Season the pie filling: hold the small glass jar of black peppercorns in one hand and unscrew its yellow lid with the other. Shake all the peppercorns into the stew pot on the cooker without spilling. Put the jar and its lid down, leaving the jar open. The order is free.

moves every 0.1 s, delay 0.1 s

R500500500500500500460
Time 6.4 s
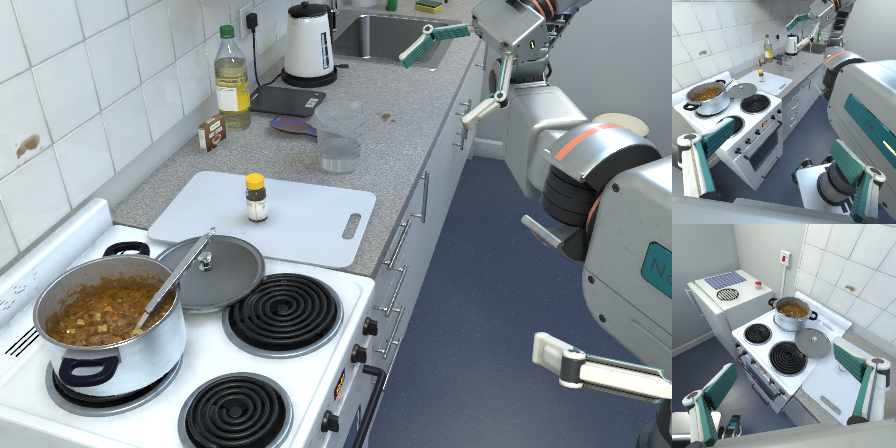C535 R539599475424559473449472581144e592625548 L564604349477548584597518516144e604642255

R497504503500501500460
R492509508499502500460
R484518516498505500460
R475528525496507499474
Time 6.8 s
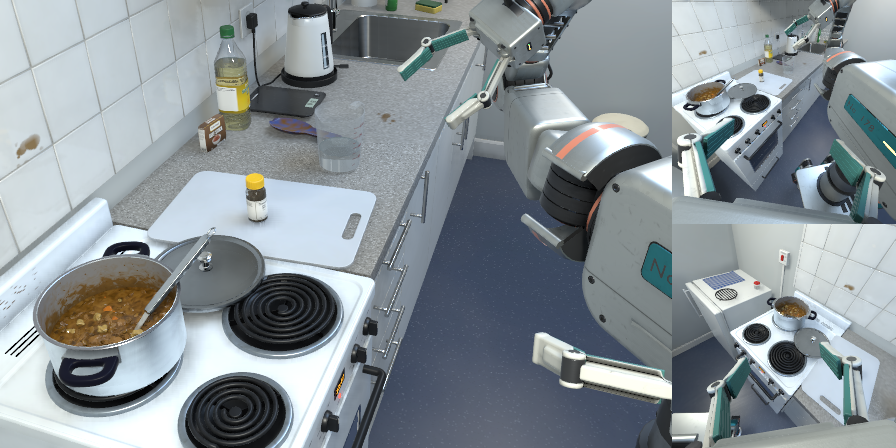C535 R537601477423559473450472582104e593626548 L564604349477548584597518516144e604642255

R468537532496509499500
R464542536495510499500
R462545538495511499500
R462546538495512500500e533542490
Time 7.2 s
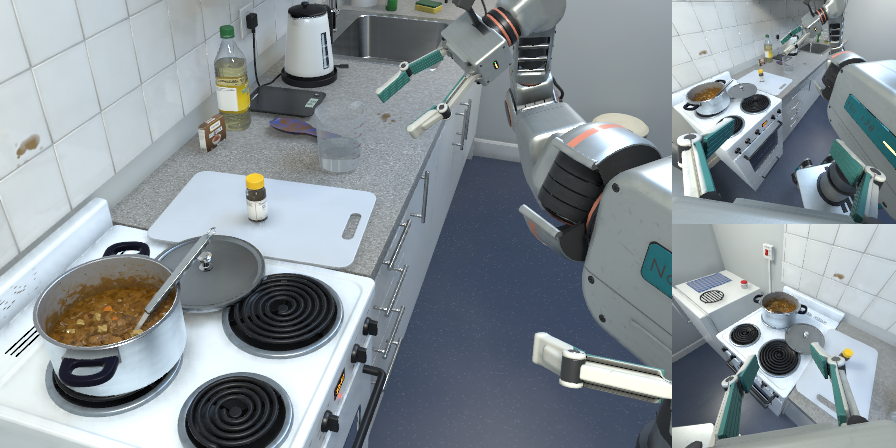C535 R527612487422558477457477587085e601639547 L564604349477549584597518516144e604642255

R462547539495512500500e529537488
R462547539495512500500e525534488
R462547539496512499500e519527489
R462548539496512499500
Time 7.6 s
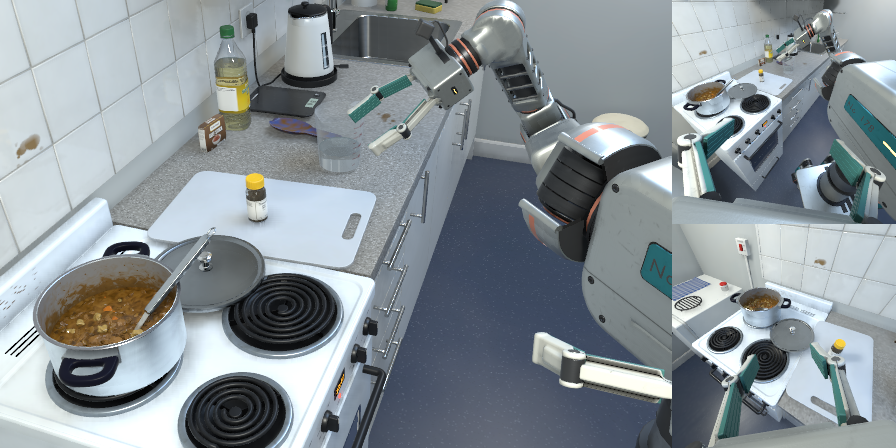C535 R514628500420557484469483594085e613653543 L564604349477549584597518516144e604642254

R462548538496512499500
R462548538495512499500
R462548538495512500500e504519492
R462548539495512500500e499519493
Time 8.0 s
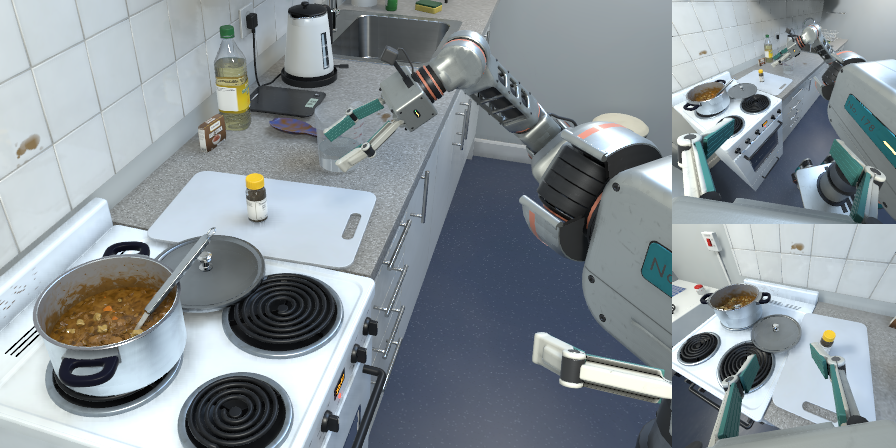C535 R501643512419558491481489598085e616659540 L564604349477548584597519516144e604642254

R463549538496511500500e495519493
R463549538496511499500e493517495
R464549538496511499500e490516495
R464550538496511499500e487516495
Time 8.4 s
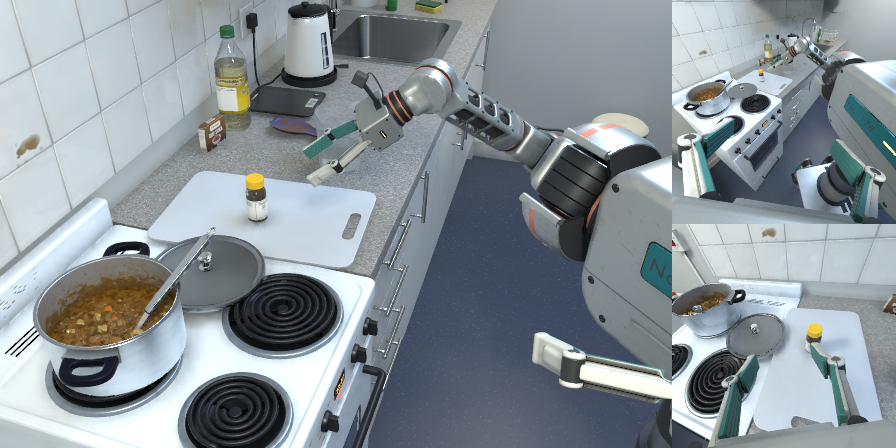C535 R490659524419558497492494600085e614665538 L564604349477549584597519516144e604642254

R466548535496511499500
R469545532496510499500
R475537526497508500500
R481528520498506500500
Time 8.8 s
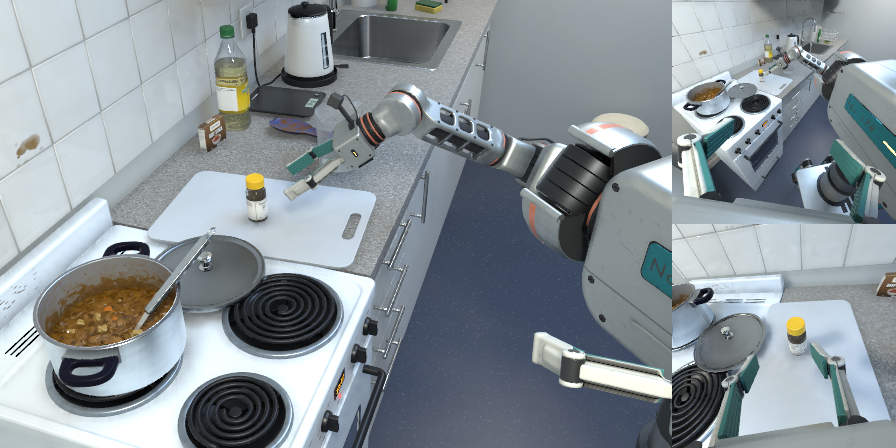C535 R480673534419559502502499600085e609670537 L564604349477548584597519516144e604642254

R488517513
R494509507500503500500e499497502
Re500497502
hold
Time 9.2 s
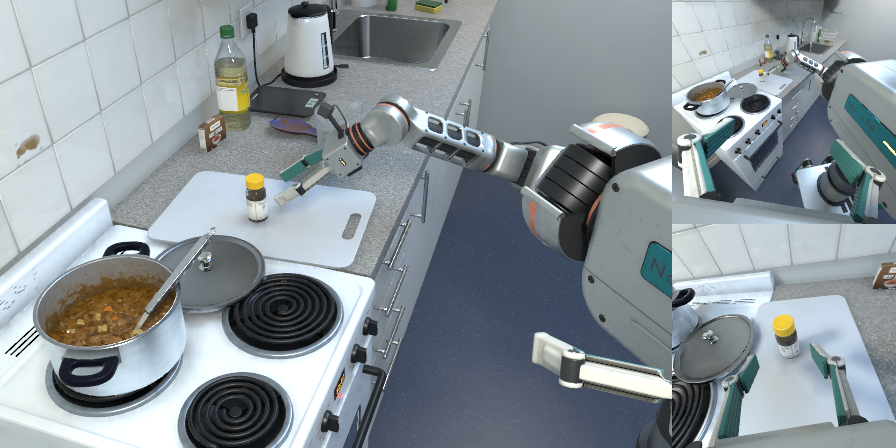C535 R477678538419559505506500600085e608671537 L564604349477548584597518516144e604642254

hold
hold
R496502501
R492505501500500501500
R483511502e491498502
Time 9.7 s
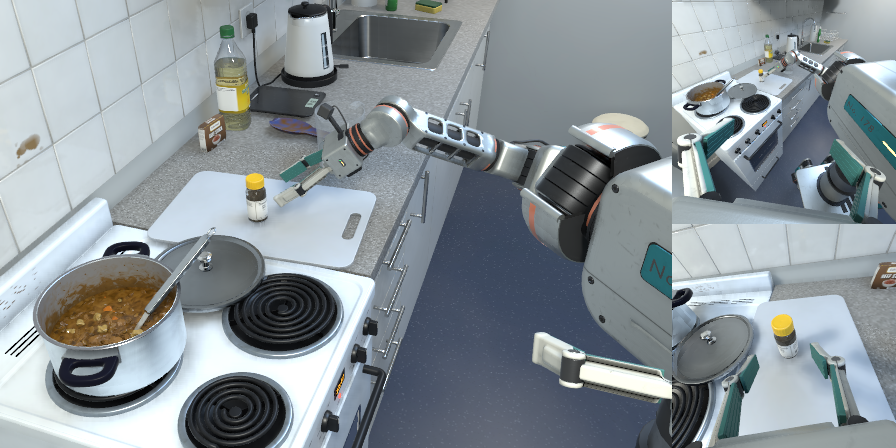C535 R476678538419559505506500600085e607670537 L564604349477548584597518516144e604642255

R476516503500500502500e488495504
R470520504500500503500
R468522505500500503500
R470521504500500503500
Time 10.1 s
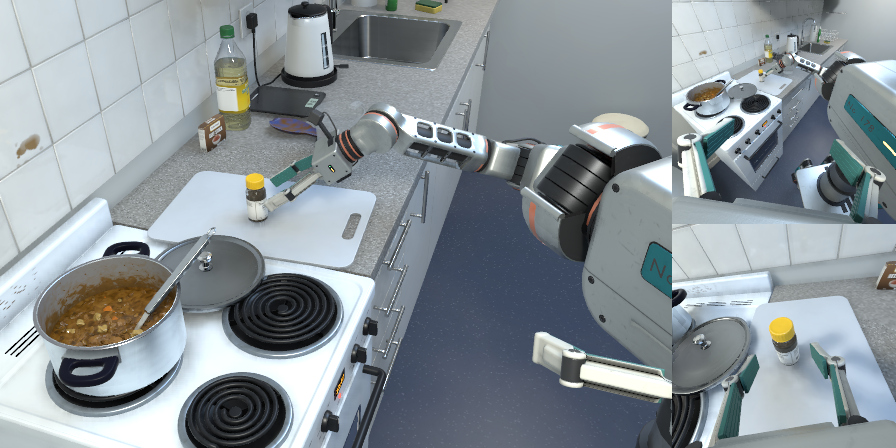C535 R469683539418557505506500600085e602669538 L564604349477548584597519516144e604642255

R475518504
R481513502500500502500
R487509502
hold
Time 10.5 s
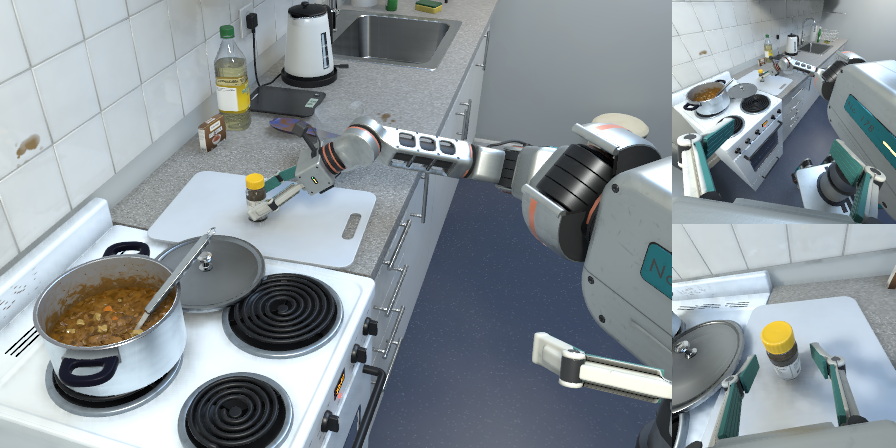C535 R461688540417555505506500600085e598670538 L564604349477549584597519516144e604642255

hold
R499501500
hold
hold
R500500500500500500460 L500500500500500500460
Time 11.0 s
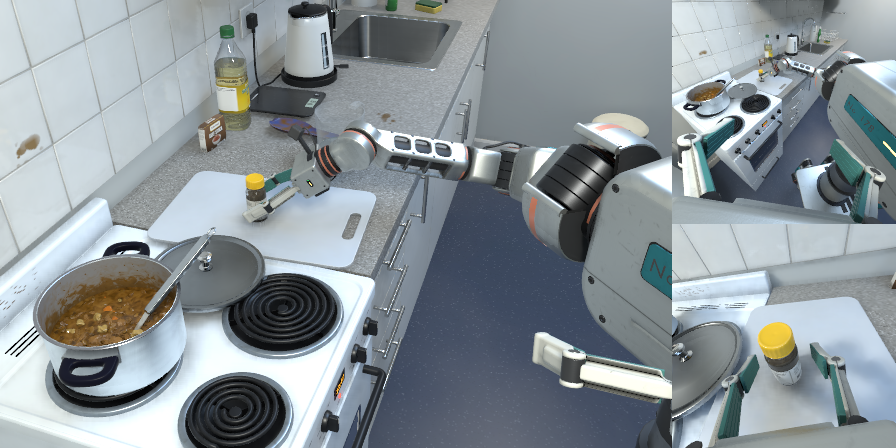C535 R459690540416555505506500600085e597671538 L564604349477548584597519516144e604642255

R500500500500500500460 L500500500500500500460
R500500500500500500460 L500500500500500500460
R500500500500500500460 L500500500500500500460
R500500500500500500460 L500500500500500500460
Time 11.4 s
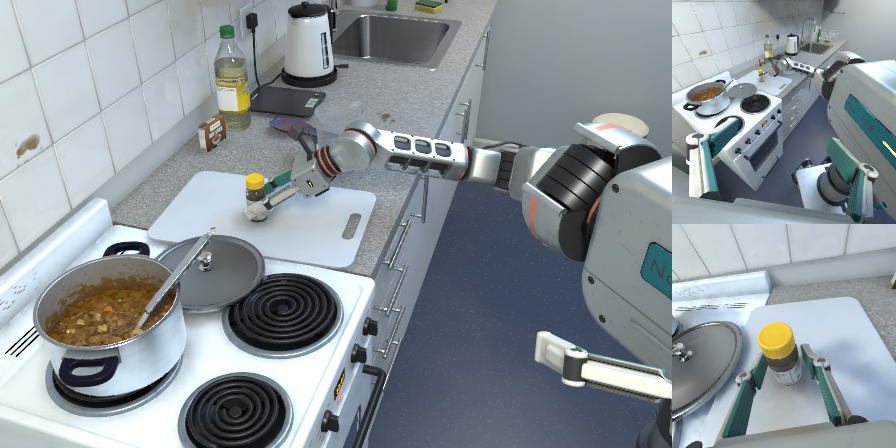C535 R459690540416555505506500600042e597671538 L564604349477548584597518516111e604642255

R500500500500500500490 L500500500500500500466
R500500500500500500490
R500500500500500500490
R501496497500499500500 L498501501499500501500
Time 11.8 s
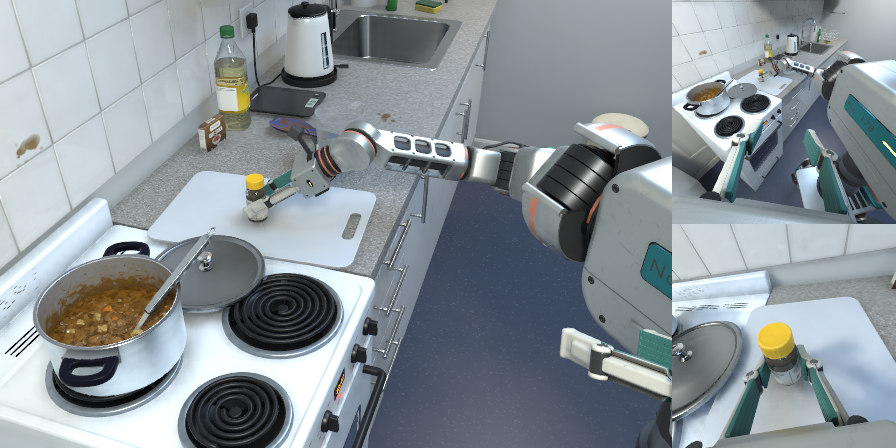C535 R459690540416555505506500600041e597671538 L564604349477548584597518516068e604642255

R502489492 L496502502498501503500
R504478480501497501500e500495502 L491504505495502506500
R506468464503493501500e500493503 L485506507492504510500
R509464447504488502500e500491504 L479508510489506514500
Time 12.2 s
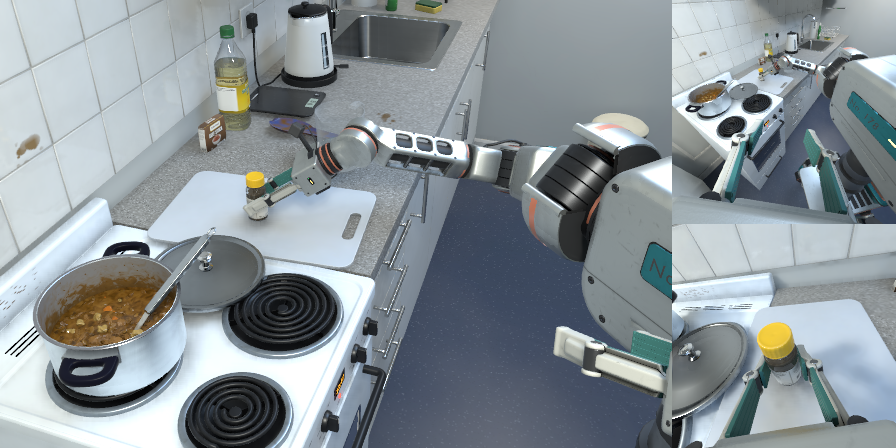C535 R460684535416554503503499600042e597669539 L561605350476551583596524513068e603641255

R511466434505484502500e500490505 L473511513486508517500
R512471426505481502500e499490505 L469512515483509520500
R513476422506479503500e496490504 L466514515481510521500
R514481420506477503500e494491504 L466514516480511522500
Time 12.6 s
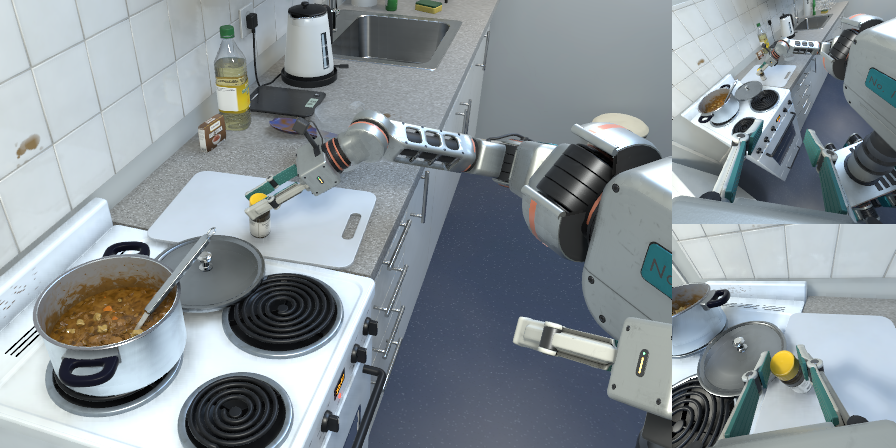C535 R464674514415552491485493599043e597666540 L552609355473559576590544498068e599634258

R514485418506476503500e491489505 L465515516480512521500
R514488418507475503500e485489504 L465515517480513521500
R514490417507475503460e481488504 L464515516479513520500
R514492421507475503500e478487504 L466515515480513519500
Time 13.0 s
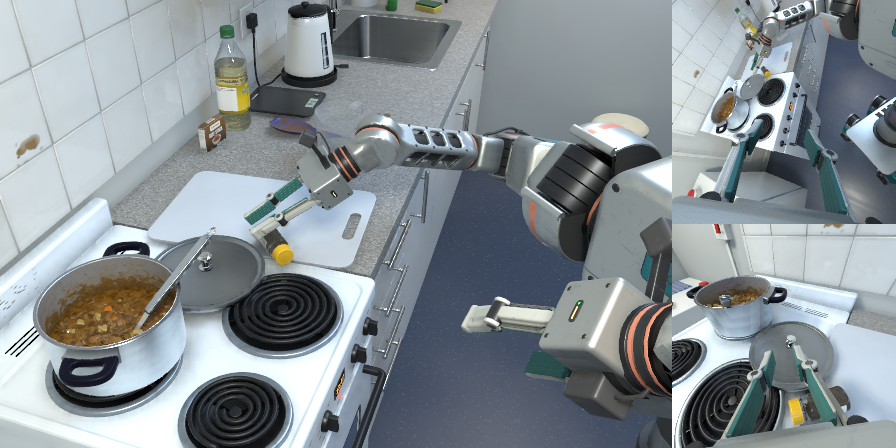C535 R468670487418551474461484591031e593663542 L541613360468568566576560474068e593625263

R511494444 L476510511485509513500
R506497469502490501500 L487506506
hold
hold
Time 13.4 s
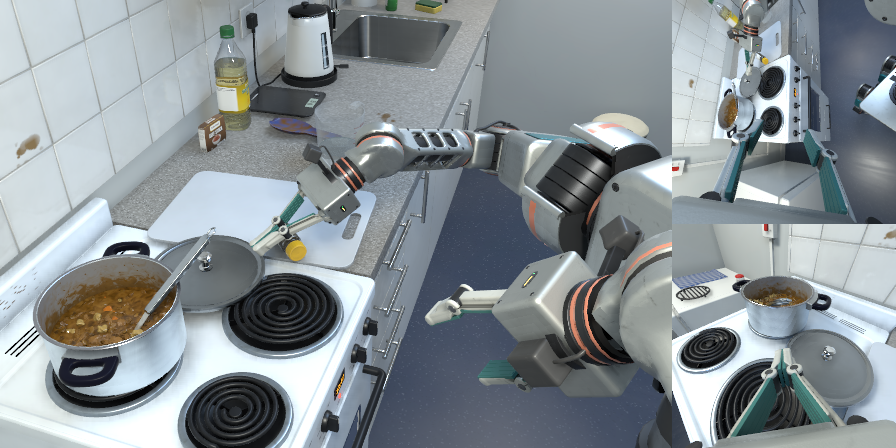C535 R470668473422551464448480583000e588660542 L535616363466572560566564460068e591620266

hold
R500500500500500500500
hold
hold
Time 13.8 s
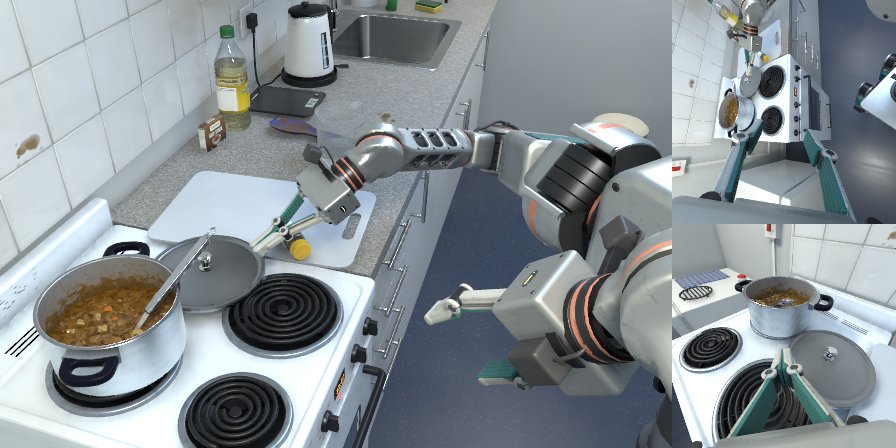C535 R470668473422551463448480583000e588660542 L535616363465572560566564460068e591620266

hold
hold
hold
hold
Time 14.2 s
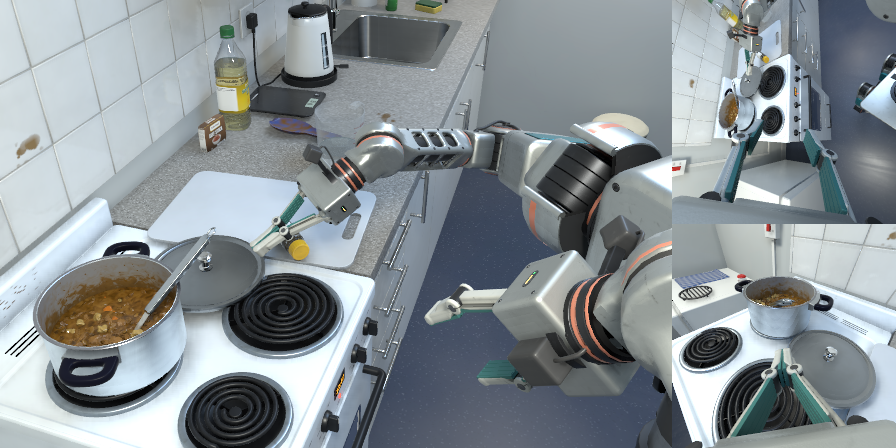C535 R470668473422551463448480583000e588660542 L535616363465572560566564461068e591620266

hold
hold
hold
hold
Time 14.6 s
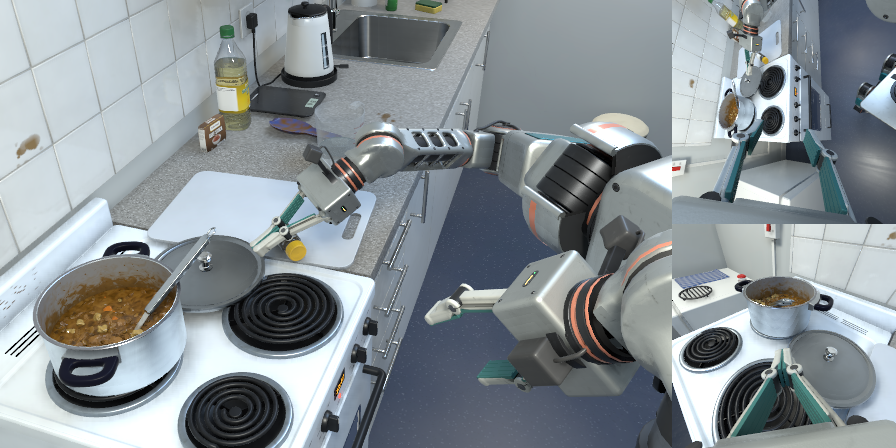C535 R470668473422551463448480583000e588660542 L535616363465572560566564461068e591620266

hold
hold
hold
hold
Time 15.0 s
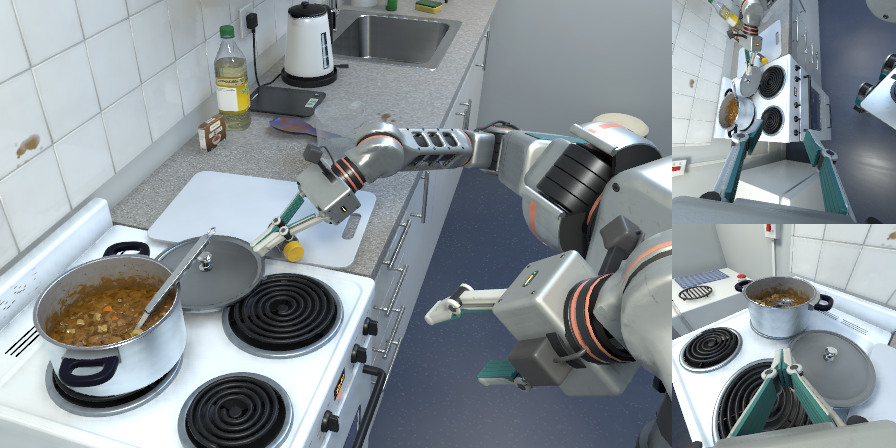C535 R470668473422551463448480583000e588660542 L535616363465572560566564461068e591620266

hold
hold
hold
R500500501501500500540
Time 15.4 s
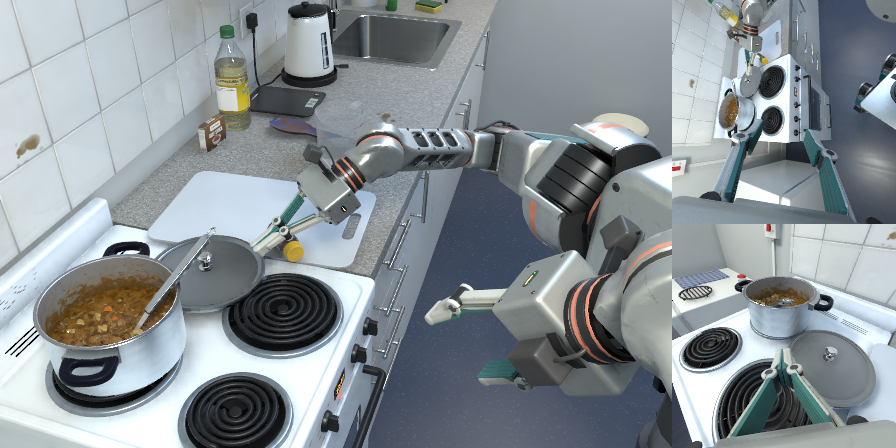C535 R470668473422551463448480583000e588660542 L535616363465572560566564461068e591620266

R501500503505499500540
R501500507510498499540
R503500512519495498540
R504500518528493496528
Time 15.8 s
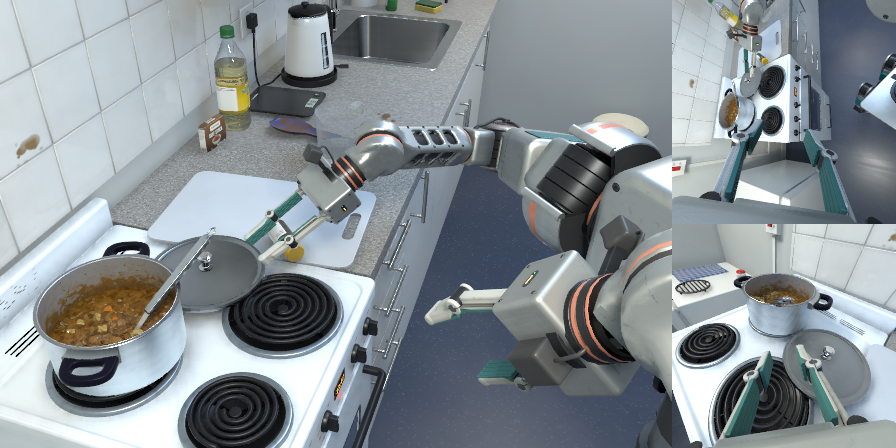C535 R471668475423554467446473580055e587657543 L535616363465572560566564461068e591620266

R506501522534490495500e483462508
R506502525538488493500e477463505
R507503526538487491500
R507504526538486489500
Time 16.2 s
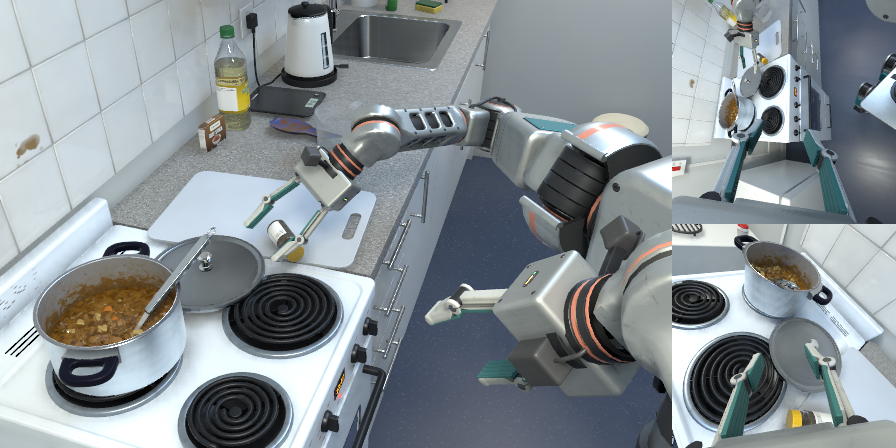C535 R473669483430569482435450557068e582645546 L535616363465572560566564461068e591620266

R507506526537484487500
R507507525537483486500
R507508526535482484500
R507509525534481483500
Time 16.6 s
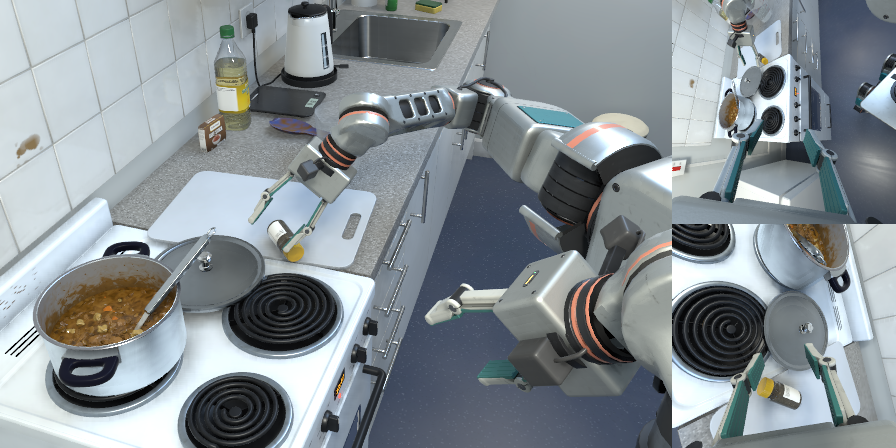C535 R475671491443582501420444522068e574635545 L535616363465572560566564461068e591620266

R507509525533480481500
R507510525532479479500
R507511524530479477500
R507512524528479476500
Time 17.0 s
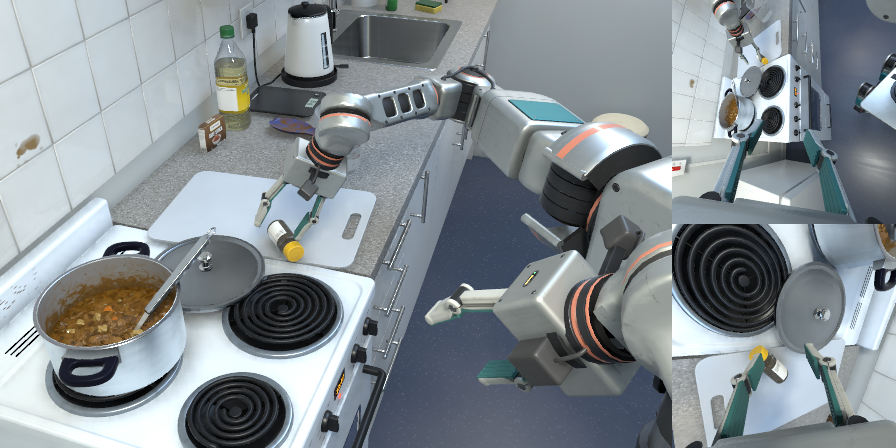C535 R477673498457589518410458490068e567630544 L535616363465572560566564461068e591620266

R506512522524481476500
R506511519521483478500
R505509514516487482500
R503506510511490487500
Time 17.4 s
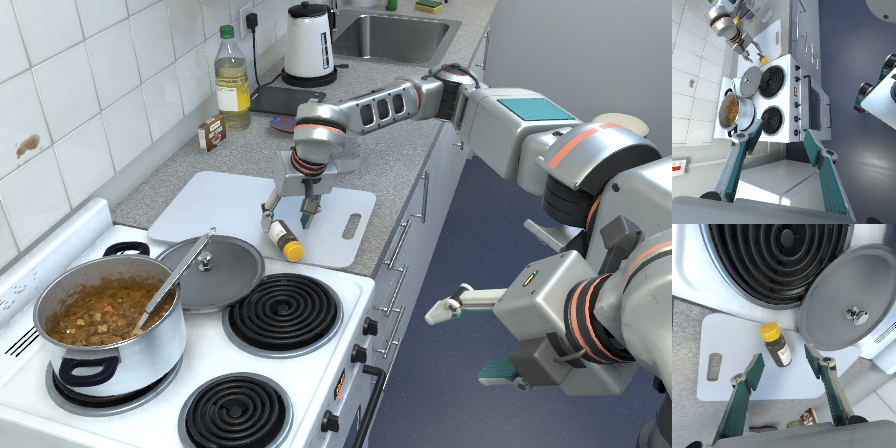C535 R479677505475591534408488463068e558627540 L535616363465572560566564461068e591620266

R502503506506494492500
hold
hold
hold
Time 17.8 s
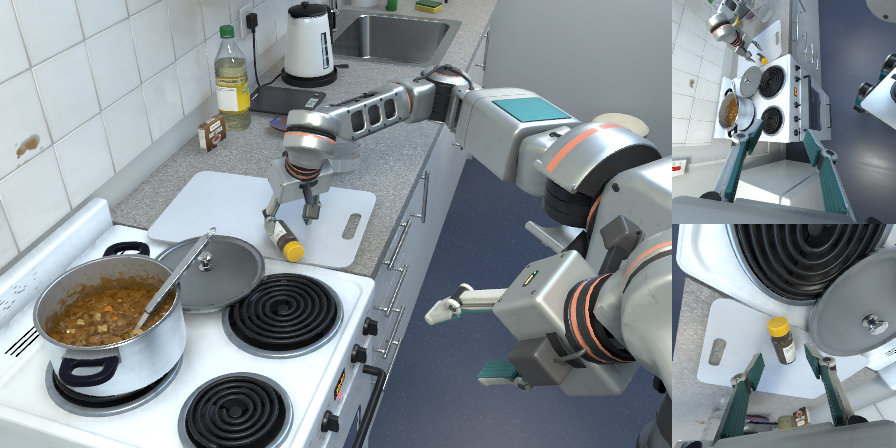C535 R480678506481590539410500456068e554627538 L535616363465572560566564461068e591620266

hold
R499504502501501500494
R498508504
R497515507
R496521510
